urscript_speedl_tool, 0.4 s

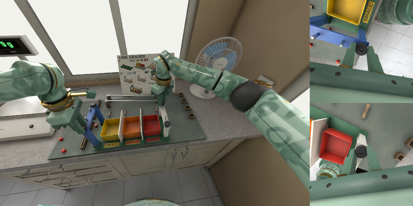R 37 375 395, 0 100 0, 70 0 71, 24. L -278 340 220, 0 100 -1, 24 -1 -97, 26. Base. Camera 530, 0 69 72, 100 0 0

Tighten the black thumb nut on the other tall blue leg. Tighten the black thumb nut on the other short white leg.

speedl(in_tool([0.000, 0.001, 0.000, 0.00, 0.01, -0.02]), a=5) # right
rq_move(164) # right
speedl(in_tool([0.001, 0.000, -0.001, -0.01, 0.00, -0.02]), a=5) # left
rq_move(160) # left
set_base([0.000, 0.000, 0.000])
